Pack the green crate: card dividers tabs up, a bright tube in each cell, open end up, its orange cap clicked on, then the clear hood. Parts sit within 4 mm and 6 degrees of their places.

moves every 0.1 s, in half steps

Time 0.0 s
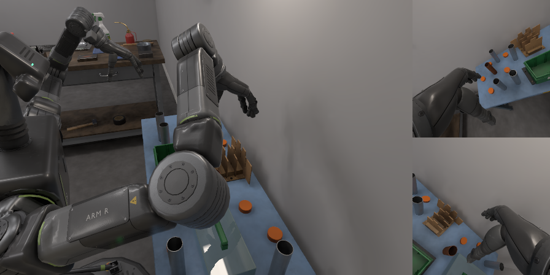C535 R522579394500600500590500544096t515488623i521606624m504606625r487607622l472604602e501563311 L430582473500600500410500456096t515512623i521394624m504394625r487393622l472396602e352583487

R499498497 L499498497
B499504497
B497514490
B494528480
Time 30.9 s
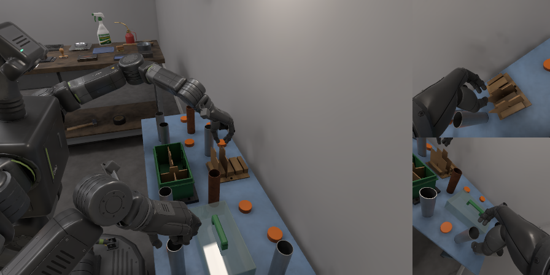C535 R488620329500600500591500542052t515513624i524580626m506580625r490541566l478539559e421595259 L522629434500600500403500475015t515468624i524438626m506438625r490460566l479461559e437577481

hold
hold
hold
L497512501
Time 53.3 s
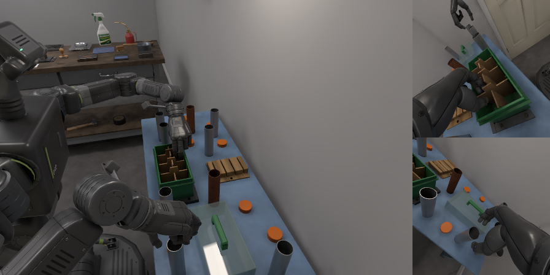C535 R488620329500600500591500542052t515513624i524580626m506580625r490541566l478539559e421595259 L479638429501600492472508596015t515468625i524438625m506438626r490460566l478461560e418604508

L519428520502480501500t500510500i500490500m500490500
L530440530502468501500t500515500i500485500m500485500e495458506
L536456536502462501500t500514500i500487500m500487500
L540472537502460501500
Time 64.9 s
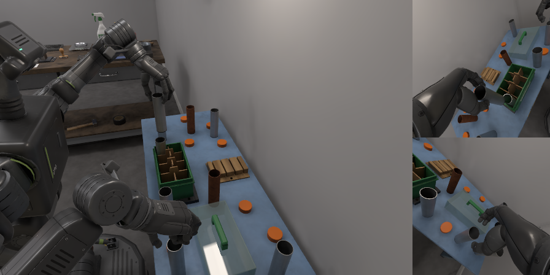C535 R488620329500600500591500542052t515513624i524580626m506580625r490541566l478539559e421594259 L466587435500600500403500526031t516476624i524429625m506430625r490457556l478458551e407563508

L506528405
L505552431
L502562463
L499548488
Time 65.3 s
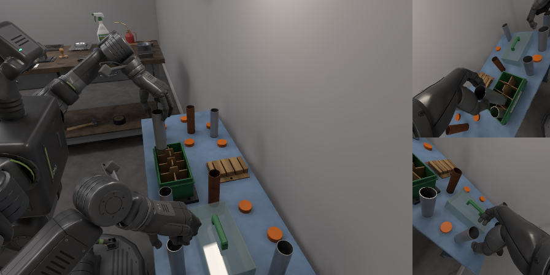C535 R488620329500600500591500542052t515513624i524580626m506580625r490541566l478539559e421594259 L468596419501600500403501526031t516476624i524429625m506430625r490457556l478458551e416561500

L497524501
hold
hold
hold
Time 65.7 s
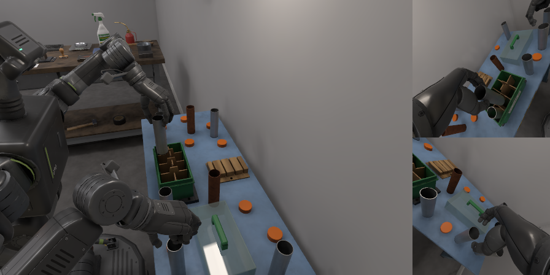C535 R488620329500600500591500542052t515513624i524580626m506580625r490541566l478539559e421594259 L468599419501600500403501526031t516476624i524429625m506430625r490457556l478458551e416563500

L498518504499500502500
L500540504
L500562504499500502500e507526508
L498572504e508528506
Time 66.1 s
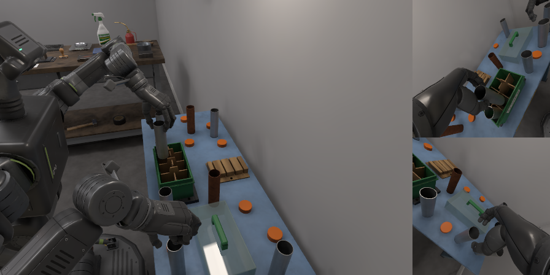C535 R488620329500600500591500542052t515513624i524580626m506580625r490541566l478539559e421594259 L468606420500600500403500526031t516476624i524429625m506430625r490457556l478458551e417566501

L497580501e510532507
L497582501e514540507
L497572501t501482495e511536505
L498560504e508532506
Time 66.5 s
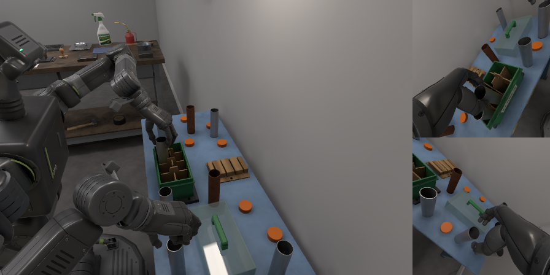C535 R488620329500600500591500542052t515513624i524580626m506580625r490541566l478539559e421595259 L468622420500600500403500526031t516476624i524429625m506430625r490457556l478458551e419574503

L496544503e507522499
L497534501t501486496i499507498m500506498
L498514499t500495499i500502499m500502499
Lt500501500i500499500m500499500
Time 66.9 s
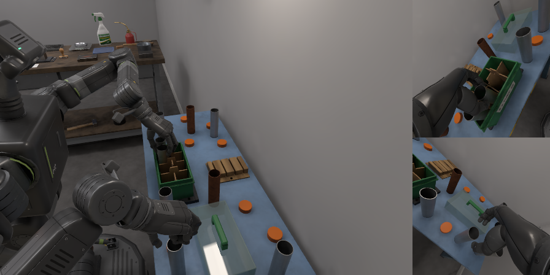C535 R488620329500600500591500542052t515513624i524580626m506580625r490541566l478539559e421594259 L468630420500600499403500526032t515476624i524429625m506429625r490457556l478458551e421577503

Lt500501500i500499500m500499500
Lt500502500i500498500m500498500
Lt500502500i500498500m500498500
Lt500505500i500496500m500495500r500501501l500501501
Lm500497500r500501502
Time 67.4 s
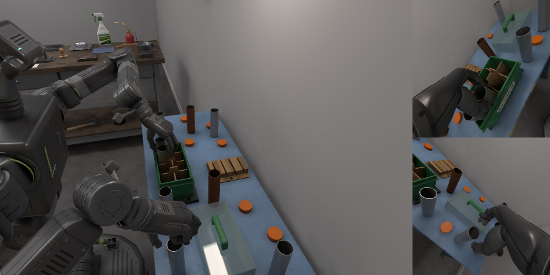C535 R488620329500600500591500542052t515513624i524580626m506580625r490541566l478539559e421594259 L468630420500600499403500526041t515481624i524425625m506425625r490458556l478459551e421577503

Lr500502506l500501504
Lr500501504l501502505
Ll501501506
Lm500499500r500502503
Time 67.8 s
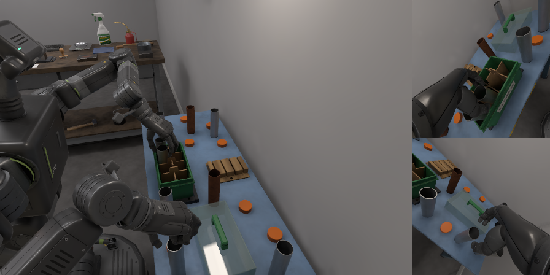C535 R488620329500600500591500542052t515513624i524580626m506580625r490541566l478539559e421594259 L468630420500600499403500526044t515483624i524424625m506424625r490459561l478461557e421577503

Lr500502503l501501502
Lr500501503l501500502
hold
hold
L498470504r500499501
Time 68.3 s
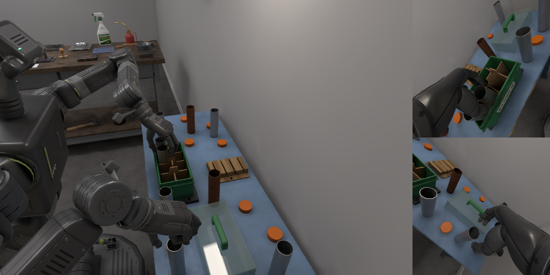C535 R488620329500600500591500542052t515513624i524580626m506580625r490541566l478539559e421594259 L468630420500600499403500526045t515483624i524424625m506423625r490461565l479461560e421577503

L502444510t500503500i500497500m500497500r500499501
L520432537500500500500
L542442565t500503500r500500501
L559460589
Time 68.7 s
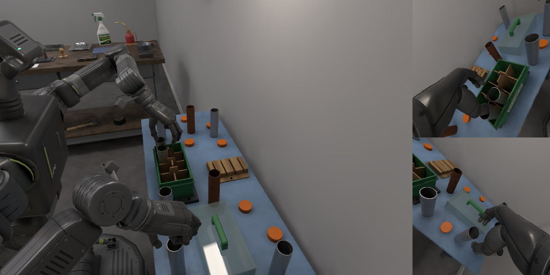C535 R488620329500600500591500542052t515513624i524580626m506580625r490541566l478539559e421594259 L471620424500600500403500526050t515485624i524421625m507420625r490460566l479461560e416574506

L563478598e465512530
L564490601e469516527
L564490601e477516520
L565490599e484514514
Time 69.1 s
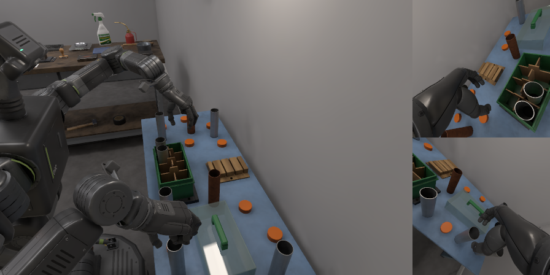C535 R488620329500600500591500542052t515513624i524580626m506580625r490541566l478539559e421595259 L485616445499600499403499526051t515486624i524421625m506420625r490460566l479461560e410577511

L564490601
L564492601
L564492601501500498500
L565490599
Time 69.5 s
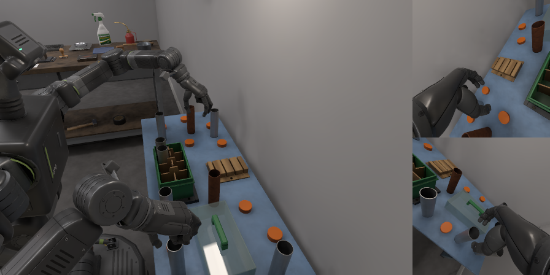C535 R488620329500600500591500542052t515513624i524580626m506580625r490541566l478539559e421594259 L499614465499600499403500526051t515486624i524421625m506420625r490460566l479461560e410580512

L563492598
L563496598
L559508593
L545526571
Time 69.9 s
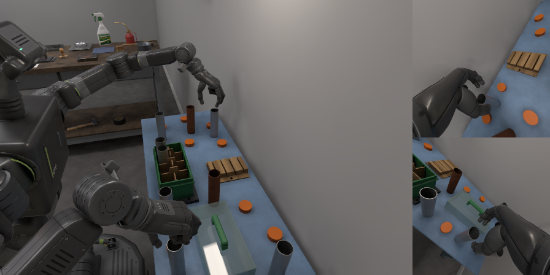C535 R488620329500600500591500542052t515513624i524580626m506580625r490541566l478539559e421594259 L512614484499600499403500526051t515486624i524421625m506420625r490460566l479461560e416583509

L527538545e518516491
L511530519e508508497
hold
L497498501501500498500
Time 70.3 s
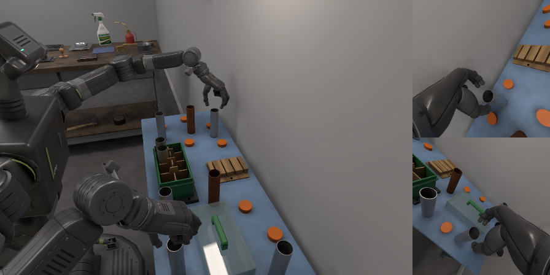C535 R488620329500600500591500542052t515513624i524580626m506580625r490541566l478539559e421595259 L517620490500600500403500526051t515486624i524421625m506420625r490460566l479461560e418585507

hold
hold
L499514502
L499528502
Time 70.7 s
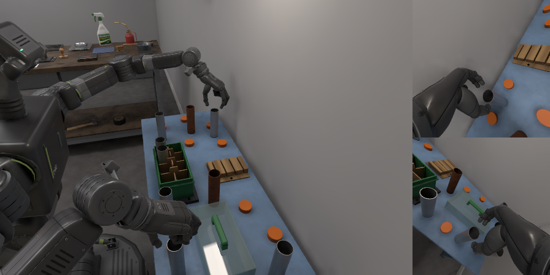C535 R488620329500600500591500542052t515513624i524580626m506580625r490541566l478539559e421595259 L516620490500600500403500526051t515486624i524421625m506420625r490460566l479461560e417585508

L497536501
L497534501t500496500i500503500m500502500
L497532501t500491500i500508500m500508500
L497528501t500488500i500512500m500511500
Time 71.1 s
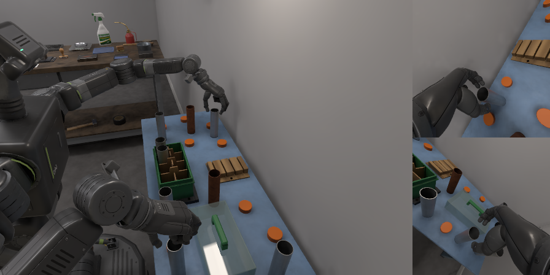C535 R488620329500600500591500542052t515513624i524580626m506580625r490541566l478539559e421595259 L516628490500600500403500526044t515482624i524424625m506423625r490460566l479461560e417589509

L498516499t500499500i499501500m500501500
L498506499t500495499i499501500m500501500r500500499l500500499
Lt501488498i499504499m500504499r500500497l500500497
L497498501t502480495i499510498m499510497
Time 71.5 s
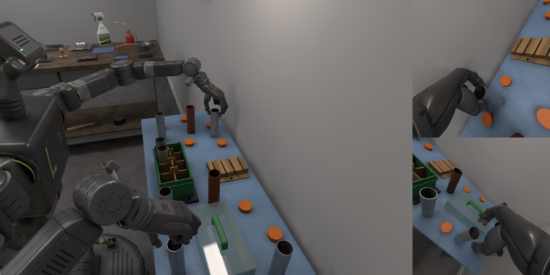C535 R488620329500600500591500542052t515513624i524580626m506580625r490541566l478539559e421595259 L516631490500600500403500526033t515476624i523428625m506428625r490460565l479461558e417590509

Li499510498r500500497l501500497
Lt501485496m500508498r500500497
Lt501489498i499508499m500506499r500500497l501499498
L497482501r500500497l500500498
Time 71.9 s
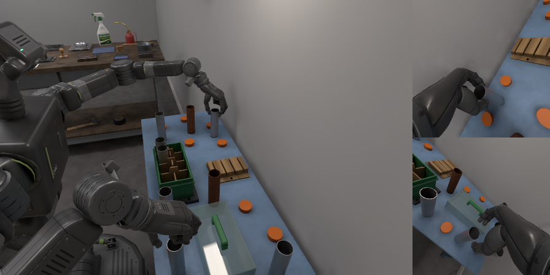C535 R488620329500600500591500542052t515513624i524580626m506580625r490541566l478539559e421595259 L516631490500600500403500526031t515475624i523429625m506429625r490460561l479460555e417590509

L498458499l500500498
L493428488t501486496r500499497l500500498
L482408469t501484496i499509498m500506498l500499498e495454496
L468408447t501482495m500508497l500499498e487452500
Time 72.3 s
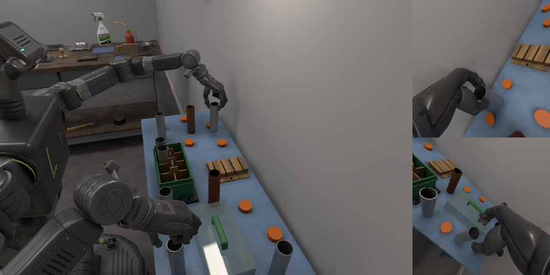C535 R488620329500600500591500542052t515513624i524580626m506580625r490541566l478539559e421595259 L516622489500600500403500526031t515475624i523429626m506430625r490460558l479460553e417585508

L457426425t501481495i499510497r500499499e483458503
L450450411l500499499e482468505
L447460405500500500500r499499499
L445466404
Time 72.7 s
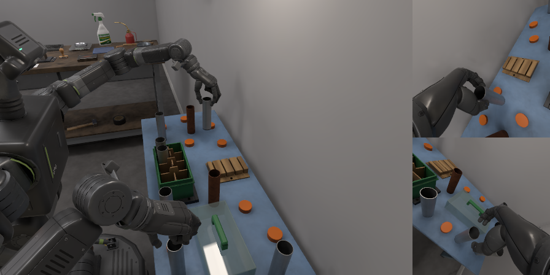C535 R488620329500600500591500542052t515513624i524580626m506580625r490541566l478539559e421595259 L506608471500600500403500526030t515475624i524430625m506430625r490459557l478458551e413578509

L446460402
L446462402r500498499
L446462402
L445464404e509460478
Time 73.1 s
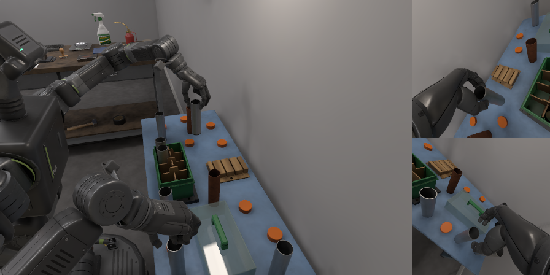C535 R488620329500600500591500542052t515513624i524580626m506580625r490541566l478539559e421595259 L495601451501600500403501526030t515475624i524430625m506430625r490457556l478458551e413572507

L445464404
L446464402
L446464402498500499500
L445464404
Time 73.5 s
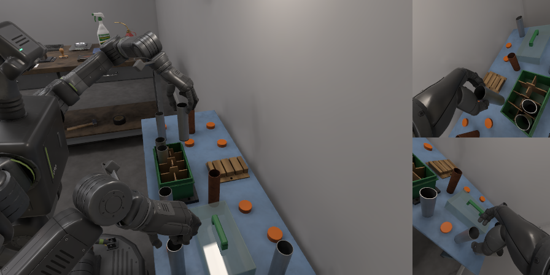C535 R488620329500600500591500542052t515513624i524580626m506580625r490541566l478539559e421594259 L485595432501600500403501526030t515475624i524430625m506430625r490457556l478458551e416564501

L443462403e517450452
L446476406
L447500409
L458528431
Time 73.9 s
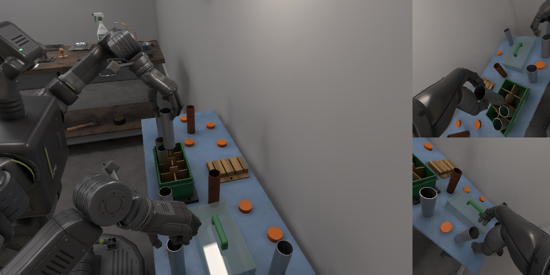C535 R488620329500600500591500542052t515513624i524580626m506580625r490541566l478539559e421594259 L475590415501600500403501526030t515475624i524430625m506430625r490457556l478458551e420556492

L476548462
L490544488
L497524501
hold
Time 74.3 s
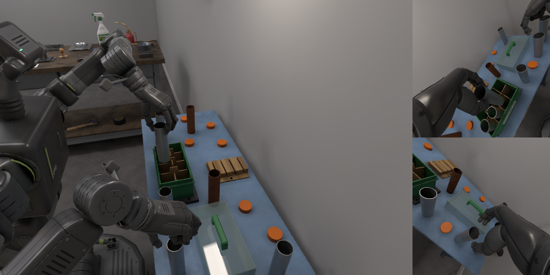C535 R488620329500600500591500542052t515513624i524580626m506580625r490541566l478539559e421594259 L471599407501600500403501526030t515475624i524430625m506430625r490457556l478458551e422558490

L497498501
hold
L497500501
L499514502497500501500
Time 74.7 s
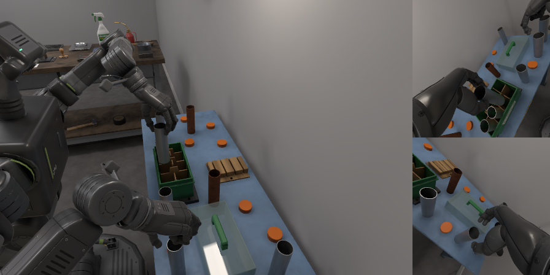C535 R488620329500600500591500542052t515513624i524580626m506580625r490541566l478539559e421594259 L471599407501600500403501526030t515475624i524430625m506430625r490457556l478458551e423558490

L499534502496500503500e504512506
L498556504496500503500
L497572501
L497580501
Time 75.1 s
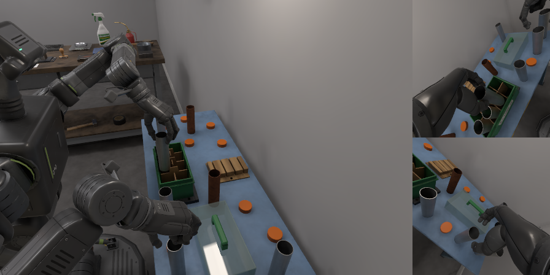C535 R488620329500600500591500542052t515513624i524580626m506580625r490541566l478539559e421594259 L471610407499600498403500526030t515475624i524430625m506430625r490457556l478458551e424562491

L497582501
L497572501
L497564501e514528498
L496548503e509518500
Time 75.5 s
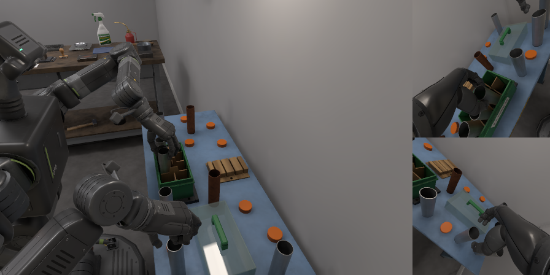C535 R488620329500600500591500542052t515513624i524580626m506580625r490541566l478539559e421594259 L471625407499600498403500526030t515475624i524430625m506430625r490457556l478458551e428570492

L497532501t502486496i499507498m500506498
L497516501t501495499i500503499m500502499
Lt500501500i500499500m500499500
Lt500501500i500499500m500499500
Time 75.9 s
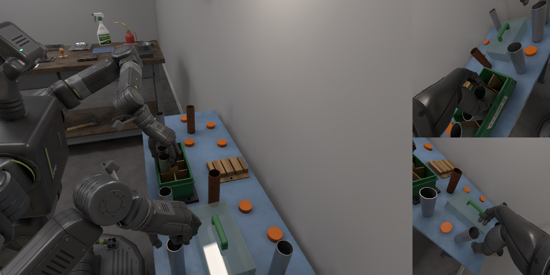C535 R488620329500600500591500542052t515513624i524580626m506580625r490541566l478539559e421595259 L471630407500600498403500526033t515477624i524429625m506429625r490457556l478458551e428572492

Lt500501500i500498500m500498500
Lt500502500i500498500m500498500
Lt500505500i500495500m500496500r500501501l500501501
Lt500505500r500501502
